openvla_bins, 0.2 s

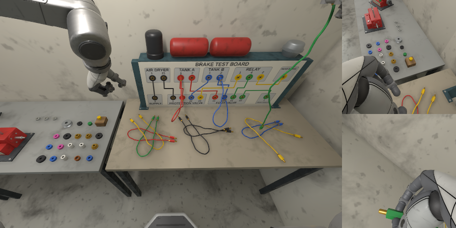R 457 -324 371, -11 -68 72, 99 -4 11, 2, tips 17 37 122, 20 62 122, 7 49 67, -12 46 60. L -206 -101 505, 35 24 91, 92 -28 -28, 10, tips 17 -32 123, 18 -70 124, 7 -47 80, -11 -43 71. Base. Head -1 47. Camera 703, 0 -68 -73

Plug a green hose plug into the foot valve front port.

128 141 116 128 128 128 0 128 128 128 128 128 128 128 128 128 128 128 128 128 128 128 128 128 128 26 128 128 128 128 128 128 128 128 128 128 128 128 128 128 128 128 128
